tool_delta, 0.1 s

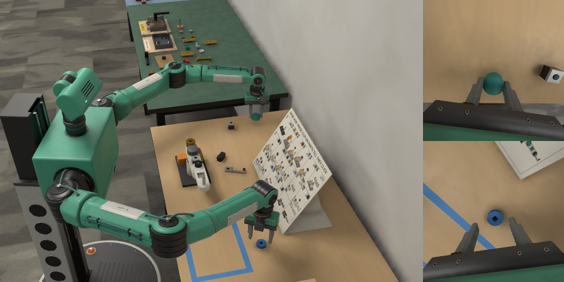R 161 1283 1157, 0 100 0, 95 0 -32, 60. L 201 1273 1913, 1 100 1, -100 1 -4, 39. Base. Camera 1325, 0 60 80, 100 1 0

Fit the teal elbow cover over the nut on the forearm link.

R500500500500500500500 L539523475500500484462 B500500500
